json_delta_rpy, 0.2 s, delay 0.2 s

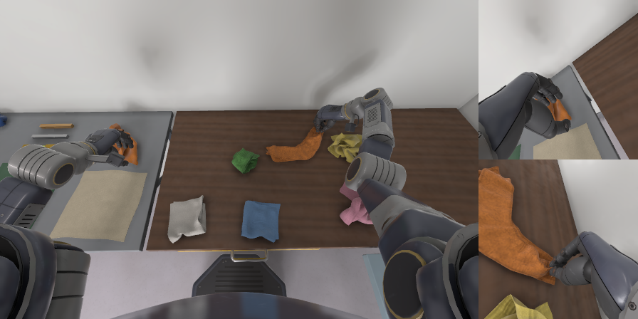R 655 -343 843, 8 -6 -99, 59 81 0, 0, tips 16 41 125, 22 51 126, 8 51 126, -12 47 122, -28 49 109. L 435 341 983, 20 0 -98, -98 -2 -20, 40, tips 15 -19 125, 21 -74 125, 4 -74 125, -12 -75 122, -27 -77 109. Base. Head 0 57. Camera 103 0 1471, 54 0 -84, 0 -100 0

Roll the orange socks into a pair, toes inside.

{"right": {"position": {"x": 2.0, "y": 0.2, "z": -3.9}, "rotation": {"roll": 0.5, "pitch": 1.0, "yaw": 0.5}}}
